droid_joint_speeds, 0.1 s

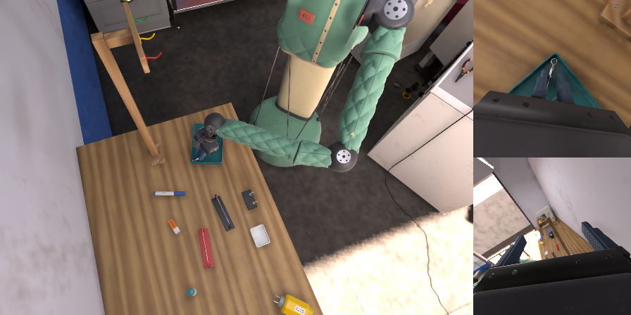R joints 43 66 34 100 -75 87 4, 527 -703 802, 82 57 -7, 54 -80 -25, 110. L joints 63 12 -86 95 -139 76 60, 746 -216 24, 40 -18 -90, -41 -91 0, 18. Torso joints 720. Camera 1177 159 1245, -38 -17 -91, -48 88 4

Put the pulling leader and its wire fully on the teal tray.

[0.00, 0.00, 0.00, 0.00, 0.00, 0.00, 0.00, 0.00, 0.00, 0.01, 0.00, 0.01, 0.00, 0.00, 0.01, 0.83, 0.000]
